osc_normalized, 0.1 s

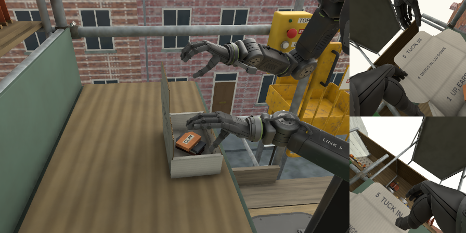R 507 -145 292, 82 23 -53, 50 15 85, 50, tips 12 8 104, 18 71 106, 4 71 106, -11 71 102, -23 73 92. L 498 3 163, 79 -1 -62, -60 17 -78, 81, tips 13 10 103, 18 -89 104, 3 -89 106, -11 -90 103, -23 -88 86. Base. Camera 624 498 559, -9 -83 -56, -99 10 1

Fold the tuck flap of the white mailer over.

[0.003, 0.012, 0.006, 0.000, 0.000, 0.000, -0.25, 0.000, 0.000, 0.000, 0.000, 0.000, 0.000, 0.000, 0.000, 0.000, 0.000, 0.000, 0.000, 0.000, 0.000, 0.000, 0.000, 0.000, 0.000, 0.000, 0.000, 0.000, -1.00, 0.000, 0.000, 0.000, 0.000, 0.000, 0.000, 0.000, 0.000, 0.000, 0.000, 0.000, 0.000, 0.000, 0.000, 0.000, 0.000, 0.000, 0.000]
